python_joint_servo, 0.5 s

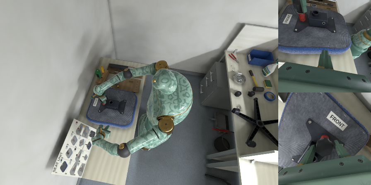R joints 68 9 -66 53 91 -106 -148, 574 -102 146, 1 1 -100, 65 -76 0, 62. L joints 85 33 -121 62 -42 73 -134, 492 161 150, -24 -70 -67, -95 33 0, 0. Torso joints 394. Base. Camera 263 524 1517, -3 -47 -88, -100 -2 4
right.servo_j([1.180, 0.160, -1.153, 0.929, 1.592, -1.848, -2.590])
right.gripper.move(0.062)
left.servo_j([1.491, 0.577, -2.115, 1.081, -0.738, 1.266, -2.331])
left.gripper.move(0.000)
torso.move(0.394)
base.move(0.000, 0.000, 0.000)

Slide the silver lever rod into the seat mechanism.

right.servo_j([1.178, 0.157, -1.143, 0.924, 1.593, -1.859, -1.912])
right.gripper.move(0.047)
left.servo_j([1.491, 0.577, -2.115, 1.083, -0.738, 1.265, -2.330])
